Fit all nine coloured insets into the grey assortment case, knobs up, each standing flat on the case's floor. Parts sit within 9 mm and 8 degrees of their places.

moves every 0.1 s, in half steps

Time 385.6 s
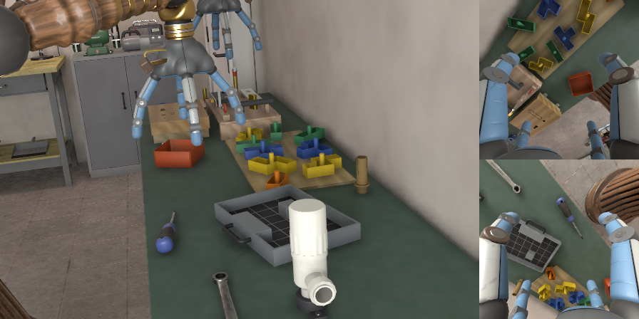C518 R467575544500600500479500598195t500390679i609500679m500609679r391500679e407516459 L481555684500600500521500402195t500610679i610500679m500390679r390500679e394500740

R498498502 L496498502
B502501505
B507504517
L498500504 B513507532
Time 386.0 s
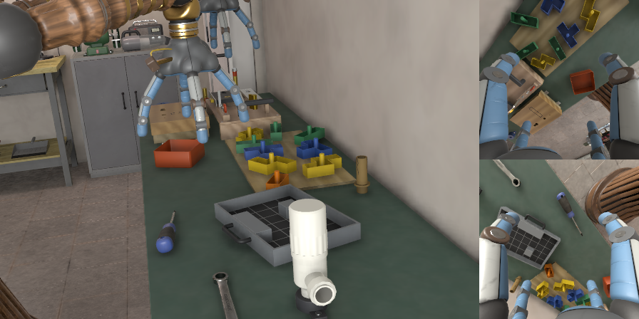C518 R470575550500600501476499597195t500390679i609500679m500609679r391500679e411516463 L480555690500600501524501403195t500610679i610500679m500390679r390500679e392500742

B519510546
B524513558
R498498504 B527516565
B527516567
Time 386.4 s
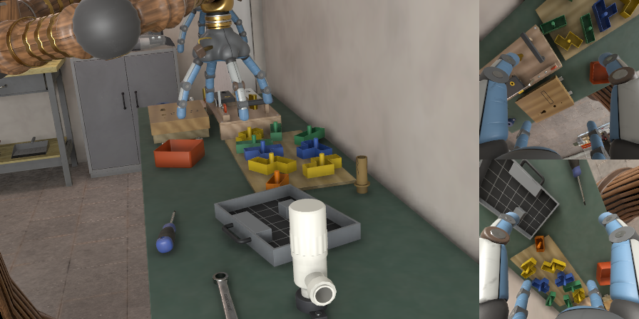C518 R487575591500600500459500591195t500390679i609500679m500609679r391500679e442516490 L471556730499600500542501409195t500610679i610500679m500390679r390500679e376500762

B526516566
L493494495 B524514561
B520512552
B515508539
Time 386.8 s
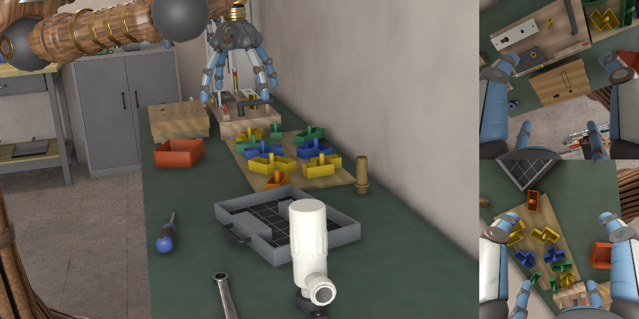C518 R494575630500600500443500582195t500390679i609500679m500609679r391500679e469516525 L454556765500600500557500418195t500610679i610500679m500390679r390500679e353500781

B509505524
hold
hold
hold
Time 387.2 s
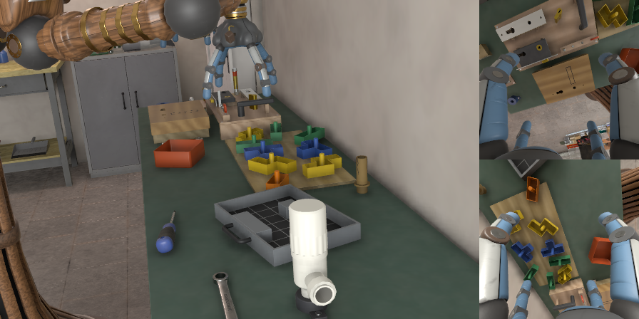C518 R494574635500600500441500581195t500390679i609500679m500609679r391500679e474516533 L450555768500600500559500419195t500610679i610500679m500390679r390500679e348500784

hold
hold
hold
hold
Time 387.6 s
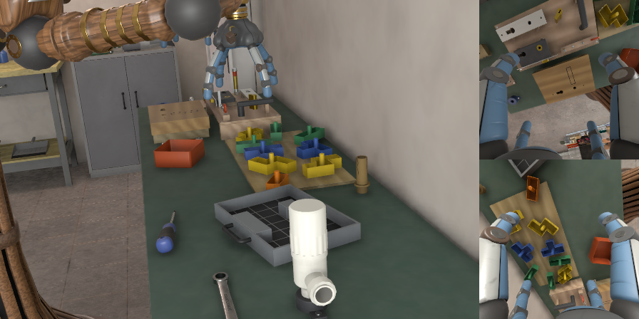C518 R495575636500600500441500581195t500390679i609500679m500609679r391500679e474516534 L451556769499600500559500419195t500610679i610500679m500390679r390500679e348500784

hold
hold
hold
R499500504t500504500i496500500m500496500r504500500
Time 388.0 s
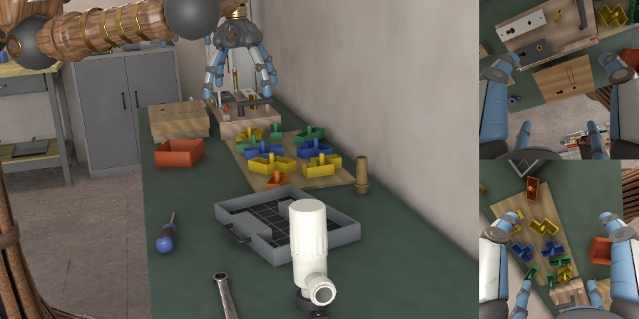C518 R494575635500600500441500581195t500390679i609500679m500609679r391500679e474516533 L451555769500600500559500419195t500610679i610500679m500390679r390500679e348500784

R499500510t500509500i491500500m500491500r509500500
R499502521500502500500t500512500i488500500m500488500r512500500
R500504530t500510500i489500500m500489500r511500500
R501508539500502500500t500507500i489500500m500489500r511500500
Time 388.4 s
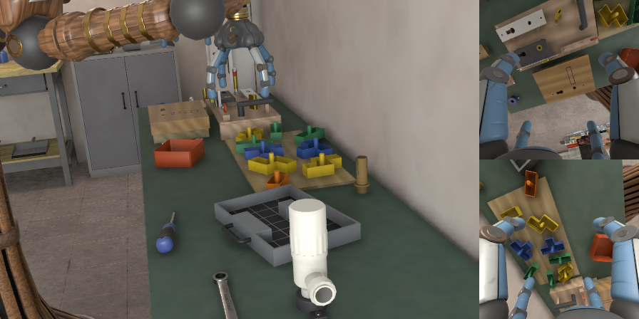C518 R495576640499600500442500582172t500404679i596500679m500596679r404500679e476517537 L451555769500600500559500419195t500610679i610500679m500390679r390500679e348500784

R501512545501504498500t500505500i489500500m500489500r511500500
R503516550501504498500t500505500i489500500m500489500r511500500
R503518550500504500500t500506500i489500500m500489500r511500500e523504555
R501520549500504500500t500508500i489500500m500489500r511500500
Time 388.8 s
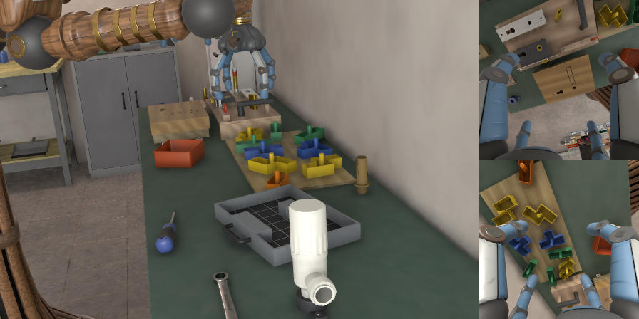C518 R496580651499600500445500583152t500411679i582500679m500582679r418500679e481518547 L451555769500600500559500419195t500610679i610500679m500390679r390500679e348500784

R501522549501504498500t500508500i489500500m500489500r511500500
R502526547501504498500t500509500i489500500m500489500r511500500
R503528546t500509500i489500500m500489500r511500500
R503530544501504498500t500509500i488500500m500488500r512500500
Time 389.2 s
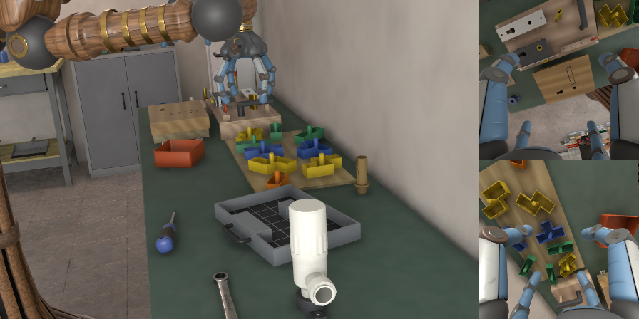C518 R498586662500600500447500585127t500422679i569500679m500569679r431500679e484521557 L451555769500600500559500419195t500610679i610500679m500390679r390500679e348500784

R502532541t500509500i488500500m500488500r512500500
R502536537500504500500t500509500i488500500m500488500r512500500e510516542
R500540534502504501500t500511500i488500500m500487500r513500500
R501540532503504499500t500512500i487500500m500487500r513500500
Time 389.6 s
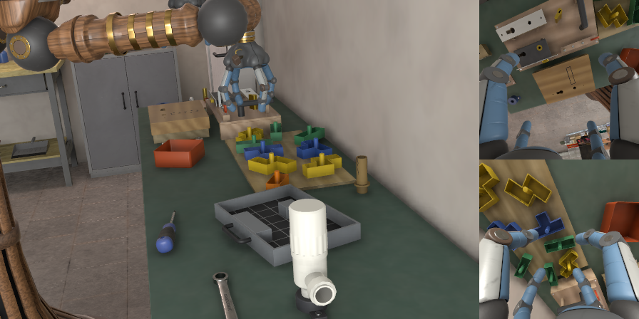C518 R499595670499600500450500586100t500435679i555500679m500554679r446500679e487525566 L451555769500600500559500419195t500610679i610500679m500390679r390500679e348500784

R501542528501504498500t500512500i487500500m500487500r513500500
R500546523501504498500t500513500i487500500m500487500r513500500
R498548523501504498500t500513500i487500500m500487500r513500500e505526527
R500548519501504498500t500513499i487500499m500487499r513500499e504524525 Le506506500
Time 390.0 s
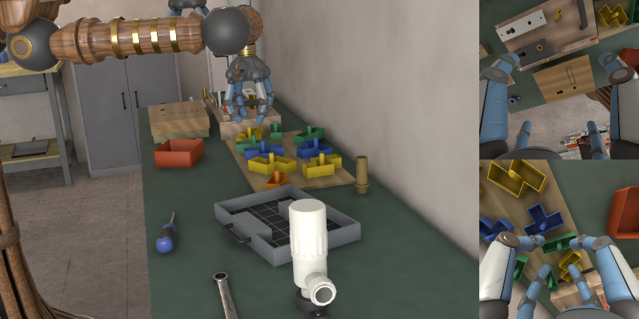C518 R499606676500600499452500588069t500451679i539500679m500539679r461500679e488530571 L451555769500600500559500419195t500610679i610500679m500390679r390500679e348500784

R499544515t500513499i487500499m500486499r514500499
R499536508500502500500t500513500i487500500m500487500r513500500
R498526506500502500500t500511500i489500500m500490500r511500500
R499516504t500511500i495500500r505500500
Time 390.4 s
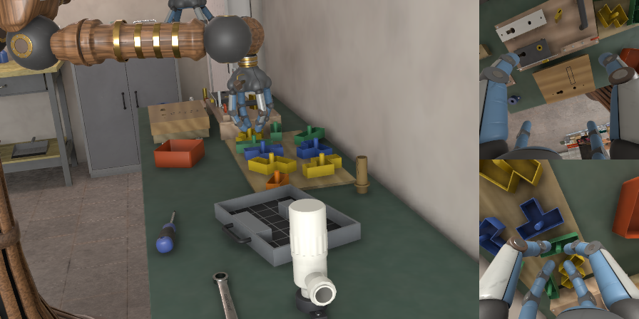C518 R499614678500600499454500589039t500466679i525500679m500525679r475500679e488535574 L451555769500600500559500419195t500610679i610500679m500390679r390500679e348500784

R498510499501502498500t500512500i496500500r503500500
R498506499t500503499i494500498m500494498r506500498
R498504499t500508495i483500492m500484492r517500492
Rt500503500i499500500m500500501r500500499
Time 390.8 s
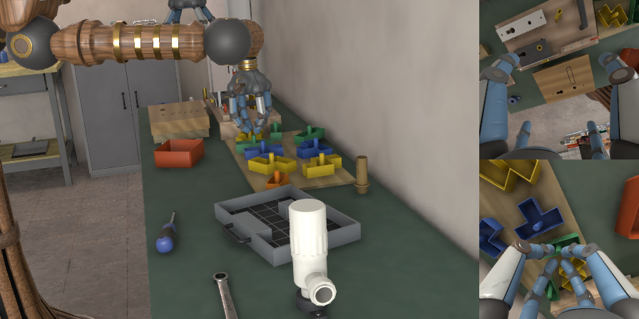C518 R499615678500600500455500589019t500476676i515500675m500515675r485500675e488537574 L451555769500600500559500419195t500610679i610500679m500390679r390500679e348500784

Rt500506498i495500497m500495497r505500497
R498498499t500510496i489500493m500489493r511500493
Rt500500502i506500503m500506502r494500503
Rt500499501i501500501m500501501r499500501
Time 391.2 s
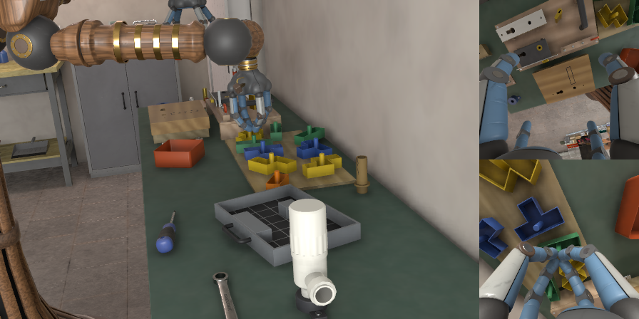C518 R499615678500600500455500589014t500481676i514500675m500515675r486500675e488537574 L451555769500600500559500419195t500610679i610500679m500390679r390500679e348500784

Rt500494504i511501505m500511505r489501505
Rm500506503r494500503
R496496501r494500503
hold
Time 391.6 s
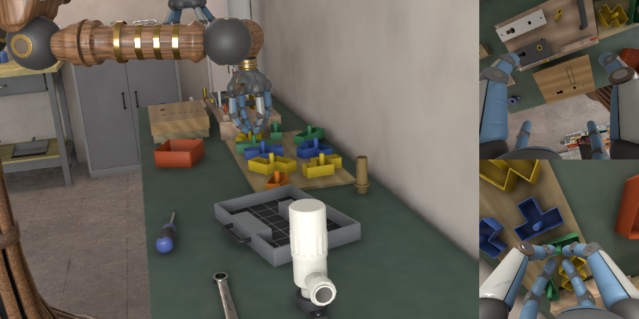C518 R499615678500600500455500589025t500477679i522500678m500522679r478500679e488537574 L451555769500600500559500419195t500610679i610500679m500390679r390500679e348500784

Ri501500501
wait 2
R499512497t500505500i495500500m500495500r505500500
R501524498
R500528500t500505500i495500500m500495500r506500500e500514506
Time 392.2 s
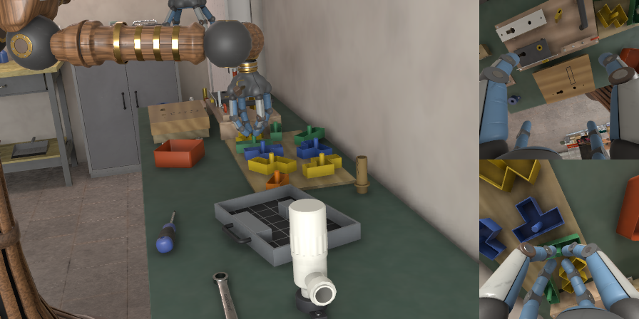C518 R499618678500600500455501589019t500481679i520500679m500520679r480500679e488538574 L451555769500600500559500419195t500610679i610500679m500390679r390500679e348500784

R498526499t500505500i494500500m500494500r506500500e500512506
R496518499t500505500i495500500m500495500r506500500
R496510499t500505500i494500500m500494500r506500500
R498504499t500501500i498500499m500498499r502500499
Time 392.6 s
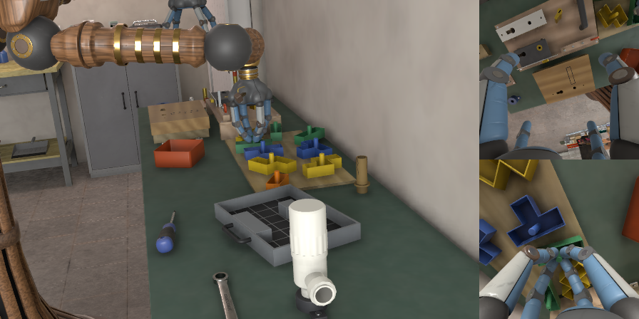C518 R499622678500600500455500589010t500485679i515500680m500515680r485500680e488540575 L451555769500600500559500419195t500610679i610500679m500390679r390500679e348500784

Rt500508495i488500493m500488493r513500492
Rt500515490i478500485m500477485r523500484
R498500499t500520487i471500480m500471480r530500479
R498490499t500519488r529500480
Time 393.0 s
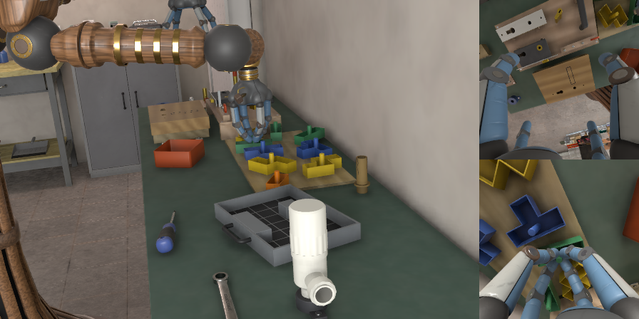C518 R500623678500600500455500589007t500487678i513500678m500513679r487500679e488540575 L451555769500600500559500419195t500610679i610500679m500390679r390500679e348500784

R498478499t500518488
R498458499
R496440499
R496436492e501464496
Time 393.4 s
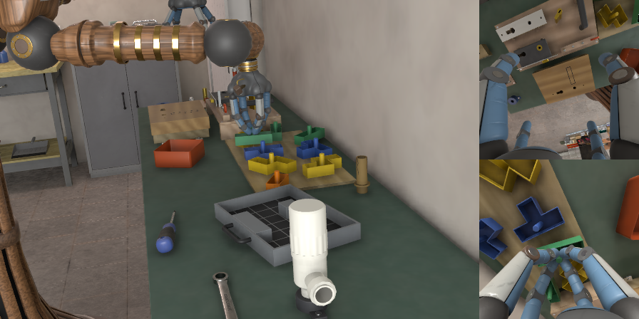C518 R499614678500600500455500589007t500487678i513500678m500513679r487500679e488536574 L451555769500600500559500419195t500610679i610500679m500390679r390500679e348500784

R500444483500498500500
R502460465
R503478444499496502500
R507492422499494502500e488496434
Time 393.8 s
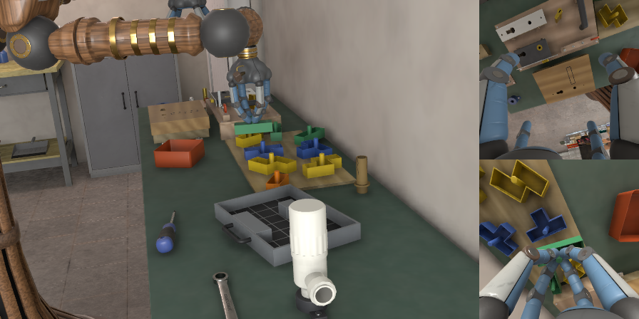C518 R500606670500600500453500588007t500487678i513500678m500513679r487500679e487531566 L451555769500600500559500419195t500610679i610500679m500390679r390500679e348500784

R508498405500492500500e480498420
R509498397500492500500e474502408
R508498395500492500500e470500411
R508500395499492502500e465500413
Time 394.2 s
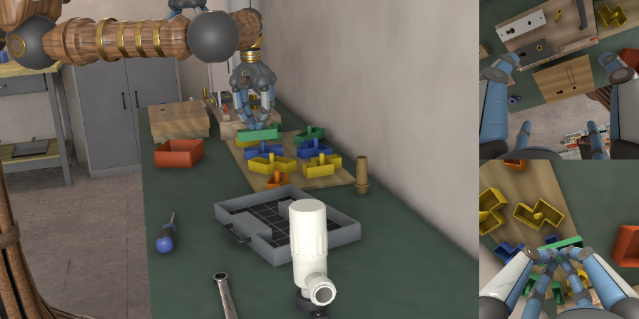C518 R503605648501600501448500585007t500487678i513500678m500513679r487500679e481530546 L451555769500600500559500419195t500610679i610500679m500390679r390500679e348500784

R508498395497492501500
R508498395498492499500
R508498395500492500500e454500422
R508498395499492502500e452496426
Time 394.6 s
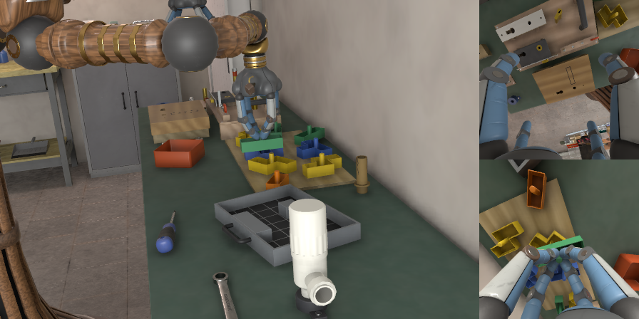C518 R505606625500600501442500582007t500487678i513500678m500513679r487500679e470531525 L451555769500600500559500419195t500610679i610500679m500390679r390500679e348500784

R508498395497492501500e450496431
R510498395498492499500e447498434
R510496395498492499500e446500438
R508498395498492499500e444500442
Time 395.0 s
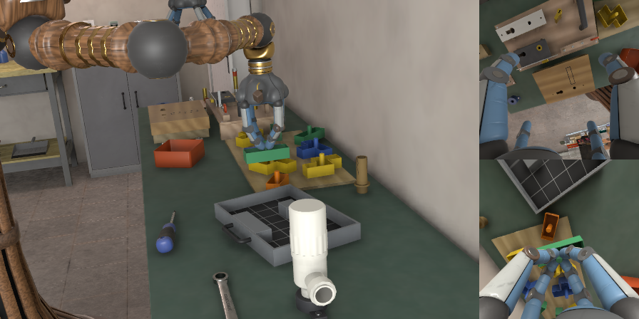C518 R508606601500600500437500578007t500487678i513500678m500513679r487500679e457530509 L451555769500600500559500419195t500610679i610500679m500390679r390500679e348500784

R508498395500492500500e443500446
R508498395500492500500e445498453
R507496396498492499500e445496457
R507496396498492499500e448494462
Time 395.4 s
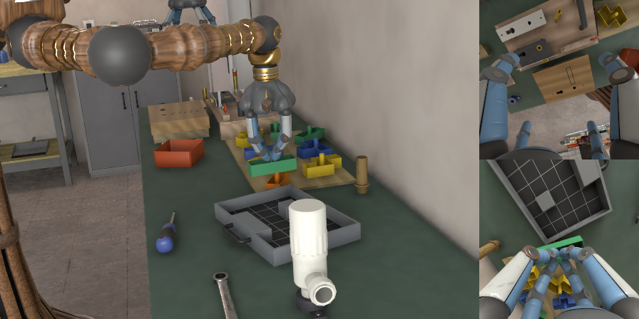C518 R510606577500600501432500574007t500487678i513500678m500513679r487500679e443530497 L451555769500600500559500419195t500610679i610500679m500390679r390500679e348500784

R508498395498492499500e447496464
R510496395498492499500e453500470
R508498395498492499500e453500472
R508498395498492499500e456500476
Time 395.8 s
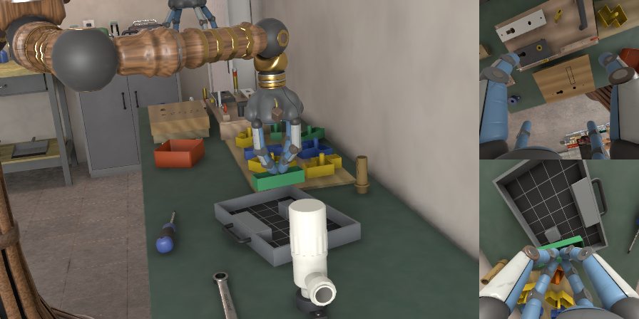C518 R512606554500600500428500569007t500487678i513500678m500513679r487500679e430529489 L451555769500600500559500419195t500610679i610500679m500390679r390500679e348500784

R508496401500492500500e461502479
R505496427e477500487
R500500458498496499500e492474497
R501500473e501422504
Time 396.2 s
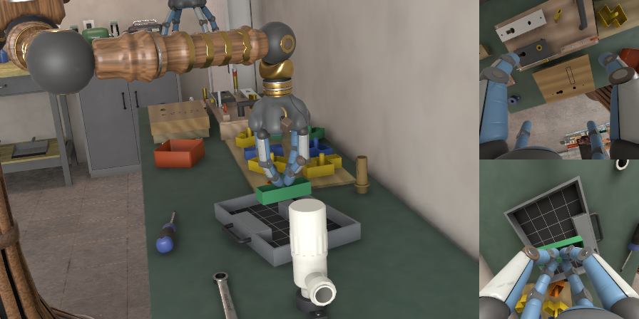C518 R514606537500600501424499565007t500487678i513500678m500513679r487500679e423527485 L451555768500600500559500419195t500610679i610500679m500390679r390500679e348500784

R502494471e503404510
R501492468498498499500e499430508
R499496468e501452509
R500498458500498500500e500450511
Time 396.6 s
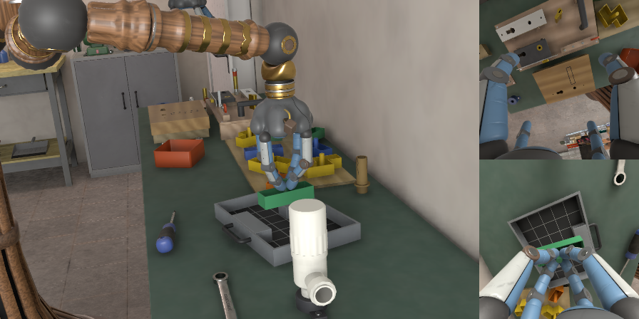C518 R515606530500600500423500564007t500487678i513500678m500513679r487500679e422511487 L451556769500600500559500419195t500610679i610500679m500390679r390500679e348501784

R505498434501496498500e496442511
R506502419501494498500e498450512
R505514427500494500500e502478507
R502524448500496500500e506502502
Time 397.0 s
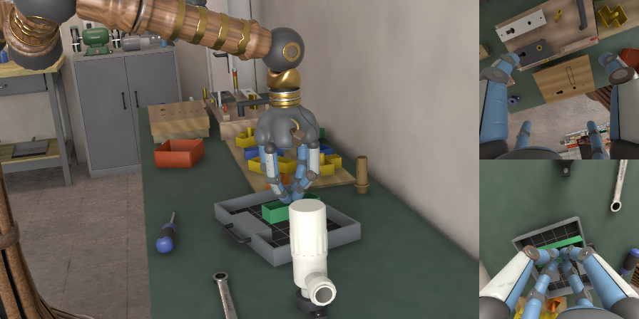C518 R516607515500600500421500561007t500487678i513500678m500513679r487500679e421501489 L451555769500600500559500419195t500610679i610500679m500390679r390500679e348500784

R501528467
R500524483498498499500
R498516495
R496508501
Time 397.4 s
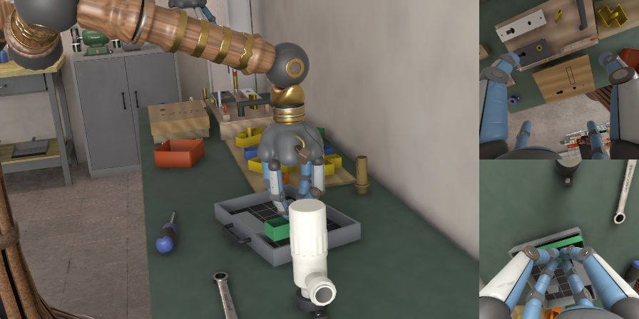C518 R517613510500600500420500560007t500487678i513500678m500513679r487500679e422504488 L451555769500600500559500419195t500610679i610500679m500390679r390500679e348500784

R497504503
R497502501
hold
hold
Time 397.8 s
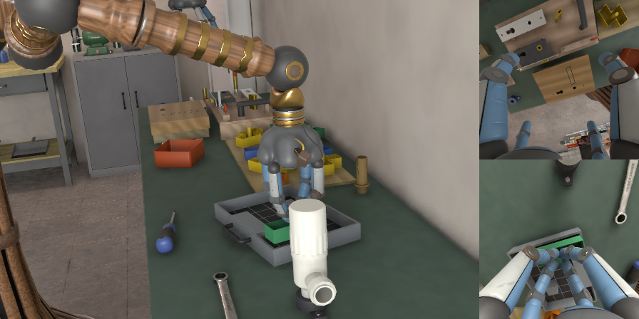C518 R517614510500600500420500560007t500487678i513500678m500513679r487500679e422505488 L451555769500600500559500419195t500610679i610500679m500390679r390500679e348500784

R497498501
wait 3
R497496501
hold
hold
R497500501502500501500
R497504501
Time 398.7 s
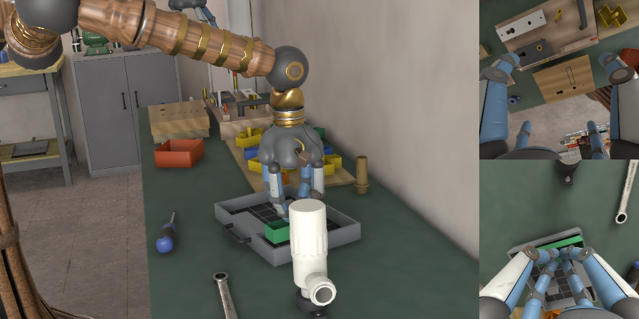C518 R517614510500600500420500560007t500487678i513500678m500513679r487500679e422505488 L451555769500600500559500419195t500610679i610500679m500390679r390500679e348500784

R497510501502500501500
R497516501
R496520499e510514501
R497522497e510514501
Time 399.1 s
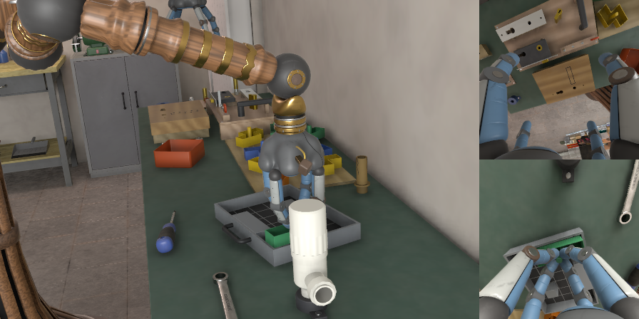C518 R517618510499600501420498560007t500487678i513500678m500513679r487500679e423508488 L451555769500600500559500419195t500610679i610500679m500390679r390500679e348500784

R497520497e508514501
R495516496e508514501
R497510497e506508502
R498506499
